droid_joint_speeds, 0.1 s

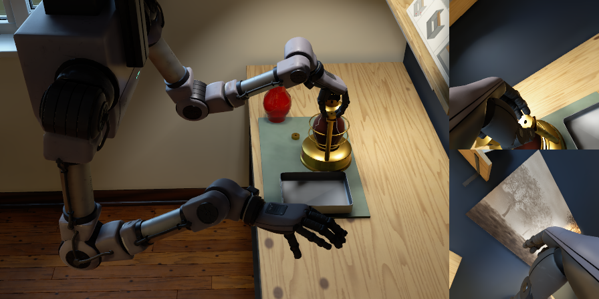R joints -11 2 130 156 42 -163, 505 -222 301, 65 -25 -72, 72 -12 69, 96, tips 15 -12 123, 26 105 124, 5 106 125, -16 106 122, -40 102 103. L joints 16 12 102 3 -82 16, 553 359 233, 1 -1 -100, -97 -26 0, 21, tips 14 -30 124, 22 -65 125, 5 -66 126, -11 -40 62, -27 -38 56. Torso joints 571. Base. Camera 430 -1086 1230, -10 78 -62, 99 11 -2

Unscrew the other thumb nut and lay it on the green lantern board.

[0.00, -0.02, -0.01, 0.00, -0.01, -0.01, 0.00, 0.000, 0.000, 0.000, 0.000, 0.000, 0.000, 0.000, 0.000, 0.000, 0.000, 0.000, 0.000, 0.000, 0.000, 0.000, -0.05, 0.58, 0.12, 1.52, 0.10, -1.40, 0.78, 0.011, 0.004, 0.000, 0.000, 0.000, 0.000, 0.000, 0.000, 0.000, 0.000, 0.000, 0.000, 0.000, 0.000, 0.000, 0.000, 0.000, 0.000, 0.00]
